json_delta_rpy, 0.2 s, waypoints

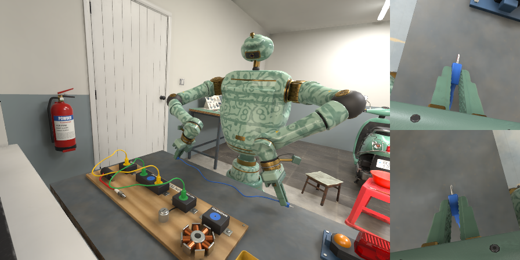R 441 -216 48, 1 -47 -88, -100 2 -2, 12. L 439 320 47, 0 48 -88, 100 4 2, 12. Base. Camera 1088 405 423, -76 -60 -24, -63 77 7

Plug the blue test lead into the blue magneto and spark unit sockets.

{"right": {"position": {"x": 7.7, "y": 6.3, "z": 50.0}, "rotation": {"roll": 4.7, "pitch": -3.7, "yaw": -6.7}, "grip": 0.00}, "left": {"position": {"x": 6.3, "y": -7.7, "z": 50.0}, "rotation": {"roll": -4.7, "pitch": -3.7, "yaw": 6.7}, "grip": 0.00}, "base": {"forward": 0.0, "left": -0.1, "turn_left": 0.0}}
